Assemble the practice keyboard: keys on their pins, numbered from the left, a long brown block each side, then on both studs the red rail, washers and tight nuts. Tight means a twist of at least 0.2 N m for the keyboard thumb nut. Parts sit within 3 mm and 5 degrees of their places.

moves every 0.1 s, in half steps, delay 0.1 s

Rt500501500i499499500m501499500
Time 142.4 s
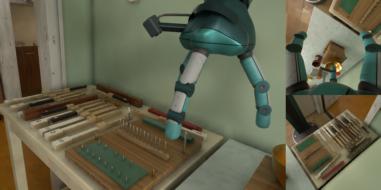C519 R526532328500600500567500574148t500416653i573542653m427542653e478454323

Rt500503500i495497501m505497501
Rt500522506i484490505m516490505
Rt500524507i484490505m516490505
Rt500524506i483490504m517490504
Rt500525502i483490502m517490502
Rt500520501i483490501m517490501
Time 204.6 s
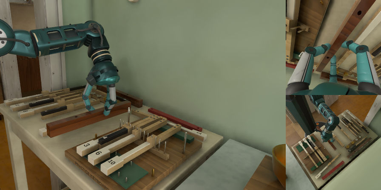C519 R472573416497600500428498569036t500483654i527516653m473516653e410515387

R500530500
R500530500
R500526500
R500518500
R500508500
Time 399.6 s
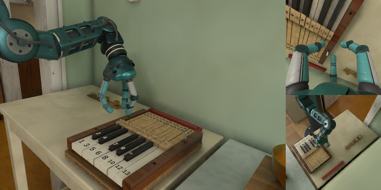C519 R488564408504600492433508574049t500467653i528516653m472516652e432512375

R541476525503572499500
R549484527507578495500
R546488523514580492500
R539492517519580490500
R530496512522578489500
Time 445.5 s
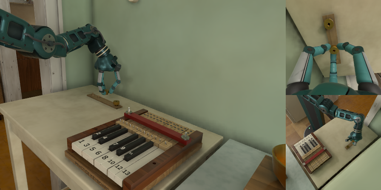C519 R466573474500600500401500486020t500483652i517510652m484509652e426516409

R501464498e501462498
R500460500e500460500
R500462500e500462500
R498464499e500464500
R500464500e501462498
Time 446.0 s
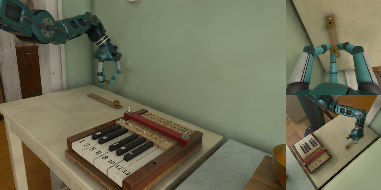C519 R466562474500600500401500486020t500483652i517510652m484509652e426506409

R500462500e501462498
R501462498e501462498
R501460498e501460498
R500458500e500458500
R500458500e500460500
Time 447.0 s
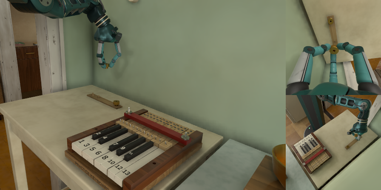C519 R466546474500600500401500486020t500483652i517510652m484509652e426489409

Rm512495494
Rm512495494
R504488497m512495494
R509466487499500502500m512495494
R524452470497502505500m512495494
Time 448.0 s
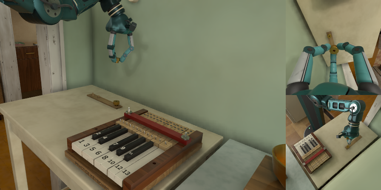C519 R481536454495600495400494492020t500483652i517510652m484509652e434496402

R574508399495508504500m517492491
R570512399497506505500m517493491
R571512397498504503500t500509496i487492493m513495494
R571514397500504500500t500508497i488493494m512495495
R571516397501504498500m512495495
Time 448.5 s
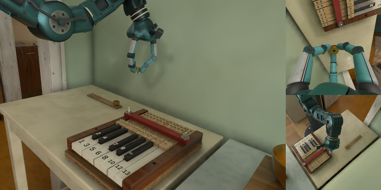C519 R503540424490599493400490499020t500483652i517510652m484509652e448506384

R570516399m512495494
R569518401501502498500m513495494
R568520398501502494500m513495494
R565524399502500492500m512496494
R562530400504498493500m512496494
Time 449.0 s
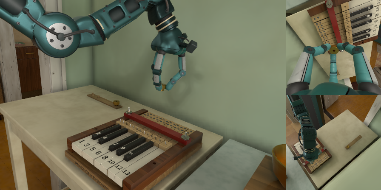C519 R521545396494600494400494500020t500483652i517510652m484509652e455511368

R559536407504496493500m512496494
R551544421505494491500m512496495
R537550441505494491500t500510495i486492493m514495493
R520554463503496495500t500511495i485491492m516494493
R511544481502496497500t500513494i483490491m517493491
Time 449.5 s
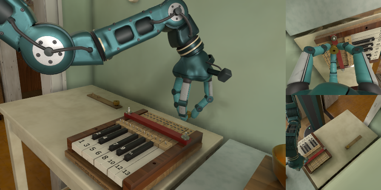C519 R534558377499600498400499496020t500483652i517510652m484509652e456516356

R504524493m517493491
R500506500501500498500t500511495i484491492m516494493
Rt500508496i488493494m512496495
R500498500m512496495
Rm512496494
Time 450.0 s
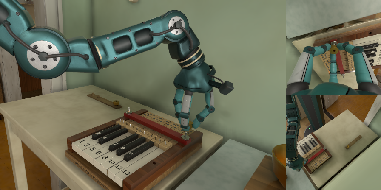C519 R534561377500600499400500495020t500483652i517510652m484509653e455517355

Rm513496494
Rm513496494
Rm512496494
R498502499m512496494
R498506499m512496494
R498508499503500499500i487493494m512496495
R498510499m512496495
R499510497m512496495
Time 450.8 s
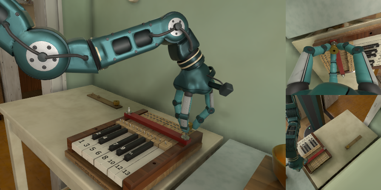C519 R534562376501600500400501495020t500483652i517510652m484509652e455518354

R500512500m513496494
R500512500m513496494
R500512500m513496494
R500510500m513496494
R500506500500502500500i487492493m513496494
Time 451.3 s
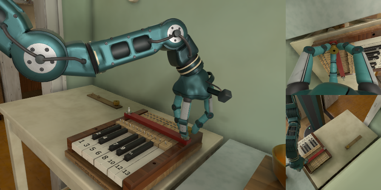C519 R534566376501600500400501495020t500483652i517510652m484509652e454518354

R501502498500510500500m513496494
R501500498500524500500m513496494
R501500498500540500500m513496495
R501502498500554500500m513496495
R501502498499568502500m513496495
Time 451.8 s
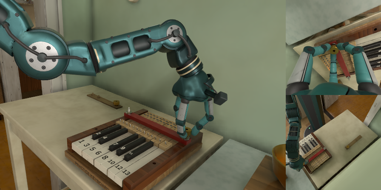C519 R534566376501600500402500517020t500483652i517510652m484509652e455517357

R501500498502586505500t501509496i485492492m515495493
R499502497509598509500i486492493m514496494
R500500496518604517500t501508496i487493493m513496494
R498500495526606519500m513496495
R496500495527608513500i486492493m514496494
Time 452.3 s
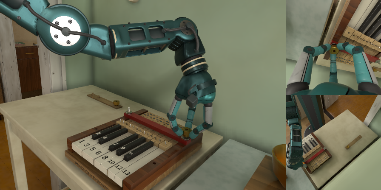C519 R534566376495600509441490580020t500483652i517510652m484509653e465504361

R495498497520606504500t501507497m513496494
R495498502511604501500m513496494
R495498504503604502500t501508497i484491491m515495492
R495498504502606501500t501510496i483491490m517495491
R497498505502606501500t501511496i482490490m519494490
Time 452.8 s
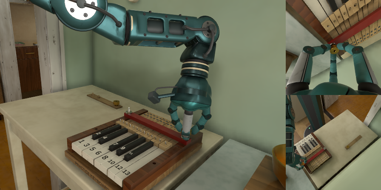C519 R533566375512597522545475586020t500483651i517510652m484509653e472493358

R499498506502606501500t501511496m519494490
R501498507501604498500m519494490
R502498505501604498500t501510496i481490490m518494491
R503498506501606498500t501510496i481490489m519494490
R506498506501606498500t501510496i481490489m519494490
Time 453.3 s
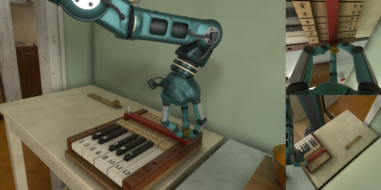C519 R533566376525597501596475509020t500484651i517510652m484509653e474490358

R506498506501606498500t501510496i481490489m519494490
R507498504502606497500t501510496i481490489m519494490
R508500502500606496500t501510496i481490489m519494490
R509500500499606497500t501510496i481490489m519494490
R508500498499606497500t501510496i481490489m519494490
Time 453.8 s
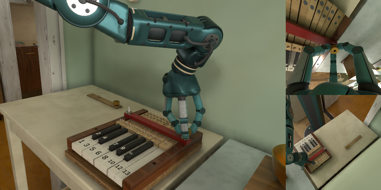C519 R533566377515597479560475424020t500483651i517510652m484509653e473494357

R509500496499606497500t501510496i481490489m519494490
R507500495499606497500t501510496i481490489m519495490
R508500493499608497500t501510496i481490488m519495490
R507500492497608498500t501510496i481490489m519495490
R505500491497606498500t501510496i481490489m519495490
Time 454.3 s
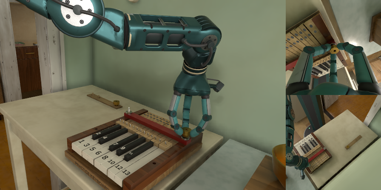C519 R533566377490597477468475409020t500483652i517510652m484509653e470498356

R503500490497598498500t501510496i482490489m519495490
R502498492497582498500t501510496m519495490
R502500492496560500500t501510496i481490489m519495490
R498500495496530500500t501510496i481490489m519495490
R498498495t501509496i481490489m519495490
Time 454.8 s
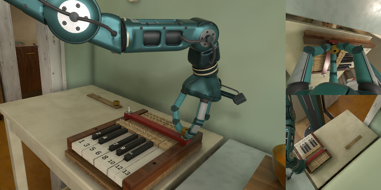C519 R534566377477597489415474455020t500483652i517510652m484509653e469500356

Rt501509496i482490489m519495490
Rt501509496i482490489m519495490
R498500495498500499500t500506498i488494494m512497494
Rt500501500i498499499m502499499
R498498495497496501500t500499500i501500500m499500500
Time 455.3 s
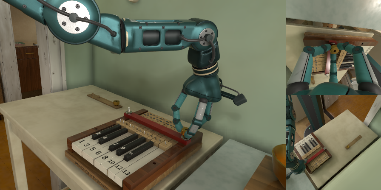C519 R534566377478597489414475456020t500483651i518510652m484509653e469501356

R497500496499488502500t500498500i501501500m499501500
R497500496499474502500t500498500i502501500m499501500
R497500496497456501500t500498500m498501500
R497500498498434499500t500495500i504502500m495503499
R495500502500412500500t500494500i502501500m495503499
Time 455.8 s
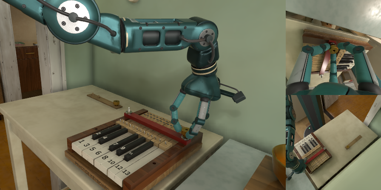C519 R534566376480597484424474440026t500480652i520511653m481511653e469501356

R496500503499398502500t500494500i502501500m496502499
R499498502500392500500t500498500m499501500
R497498501502392501500
R497498498502392501500
R497498498500392500500
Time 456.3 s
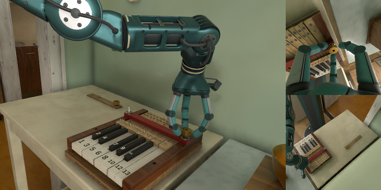C519 R533566377503597474513474404035t500474652i522513653m477513652e471498356

R497498498499392502500
R498498499499392502500
R497500498500392500500
R497500496500392500500
R497500496499392502500
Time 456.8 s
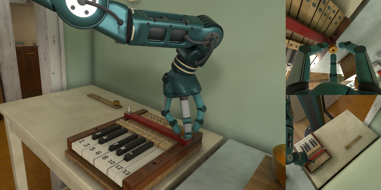C519 R533566376523596487584474453035t500474652i522513653m477513652e472494357

R499498497499392502500
R499500497500392500500
R501498498500392500500
R501500498500392500500
R503500499500392500500
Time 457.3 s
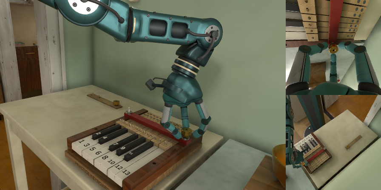C519 R533565376521597515579474555035t500474652i522513653m477513652e473493358

R503500499498392499500
R503498499498392499500
R503500499500390500500
R503500499500392500500
R502502501498392499500
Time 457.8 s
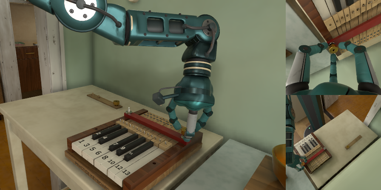C519 R534565376498596526494473596035t500474652i522513653m477513652e471496358

R503502502498392499500
R503500504500392500500
R503500504501392498500
R501500503501392498500
R502500501500398500500
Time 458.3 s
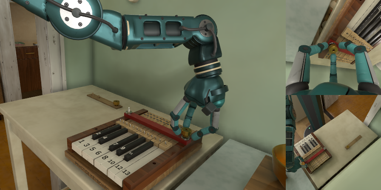C519 R534566376477597512414474544035t500474652i522513653m477513652e469500357

R502500501500416500500
R502500501501440498500
R500500500501470498500
hold
hold
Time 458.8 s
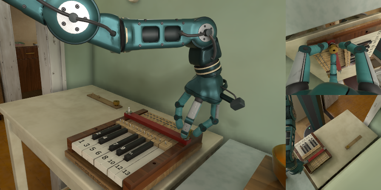C519 R534566376475597498404475491035t500474652i522513653m477513652e469501357

hold
hold
hold
R498500499
hold
hold
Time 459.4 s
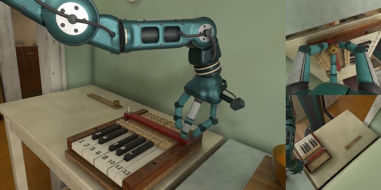C519 R534566376475597498404474491035t500474652i522513653m477513652e468501356

hold
Rt500503501i496498500m504498500
Rt500504501i495497500
Rt500504500m504497500
Rt500506500i495497500m504497500
Rt500506500i495497500m504497500
Rt500501500i495497500m505497500
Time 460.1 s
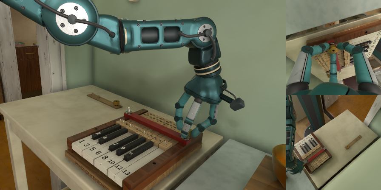C519 R534566376475597498404474491024t500479653i517510653m482510653e468501356

Rt500504498i494497497m505497498
Rt500509495i488493493m511494494
Rt500514493i483490489m516491490
Rm516491490
R500498500500510500500
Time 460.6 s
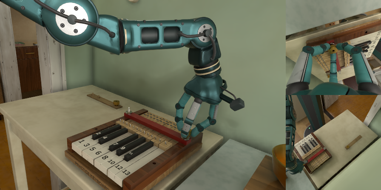C519 R534566376474597498404474491021t500481652i516509652m484509652e468502356

R500498500500536500500
R498498499500564500500
R499498497500588500500
R499498497500604500500
R497498496500610500500
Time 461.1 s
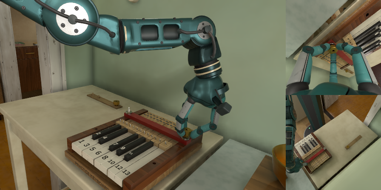C519 R533566376479597514418474551020t500481652i515509652m484509652e468501357

R497498498500608500500
R497498498499608502500
R497498498501610503500
R497498498500610500500
R496498500500610500500
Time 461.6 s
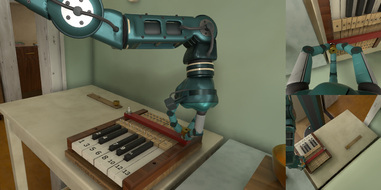C519 R533566376501597526502474597021t500481652i515509652m484509652e470498358

R497498501500610500500
R497498501502608501500
R497498501502608501500
R497498501502610501500
R497498501502610501500
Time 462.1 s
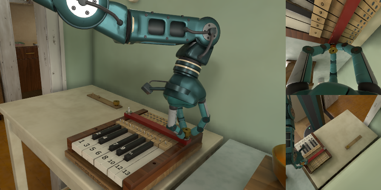C519 R533566376523597512584474548021t500481652i515509652m484509652e472493358

R497498501502610501500
R499498502502610501500
R499498502503610499500
R500498500503610499500
R500498500501610498500
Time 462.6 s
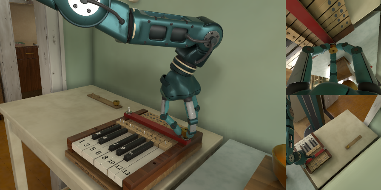C519 R533566376522597487584474453021t500481652i516509652m484509652e473494357

R502498501500610500500
R502498501503610499500
R502498501501610498500
R502498501501610498500
R503498499501610498500
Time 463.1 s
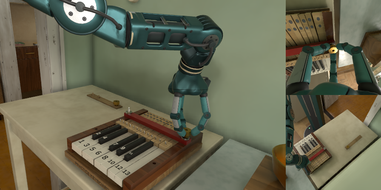C519 R534566376499597474503474404021t500481652i516509652m484509652e471497356

R501498498499610497500
R501498498499610497500
R501498498499602497500
R501498498499586497500
R500498500499562497500i485490491m514491492
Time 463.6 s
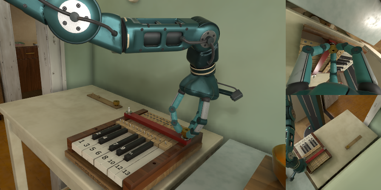C519 R534566376478596485423474442021t500480652i515509652m484509652e469501356

R500498500499530497500
hold
Rt500512495i486491492m513491493
R499498502500500500500t500509496i490492494m509493495
Ri489492494m509493495
Rt500506498i493495497m506496497
Rt500501500i499499500m501499500
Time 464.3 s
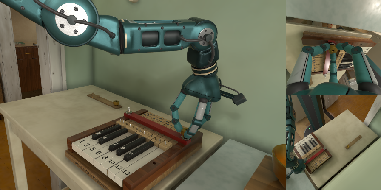C519 R534566376477597488415475453021t500480652i516509652m484509652e468502356

R499498502500496500500t500499500i501500500m499500500
R499500502500488500500t500499500m499501500
R499500502500476500500t500498499i501501499m498501499
R499500502500458500500t500498499i501501499
R497500501500436500500t500496500i503502499m497502500
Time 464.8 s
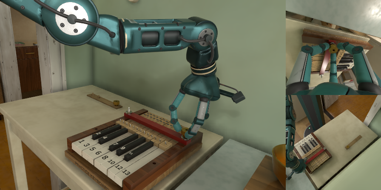C519 R533566377480597484426475438027t500477652i519511653m482511652e469501356

R497500501500412500500
R497500501500398500500t500498500i503502500m497501500
R497498501500394500500m498501500
R498500499500392500500
R498500499500392500500
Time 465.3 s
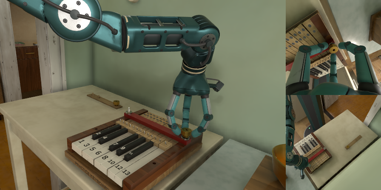C519 R533566377502597474506474404034t500475652i522513652m479512652e470499356

R497500498500394500500
R497498498500394500500
R497498496499392502500
R497500496499392502500
R497500498500392500500
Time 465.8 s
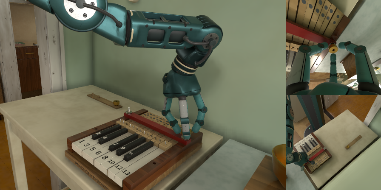C519 R533566376523597487585474454034t500475652i522513652m478513652e473494357

R498500499500392500500
R499500497499394502500
R500498496499394502500
R500498496500392500500
R501500498500392500500
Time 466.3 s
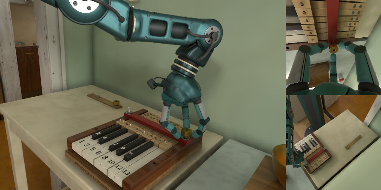C519 R533566376523597513584474548034t500475652i522513652m478513652e473493358

R503500499498392499500
R503500499498392499500
R502500501500394500500
R502500501500392500500
R504500500498392499500
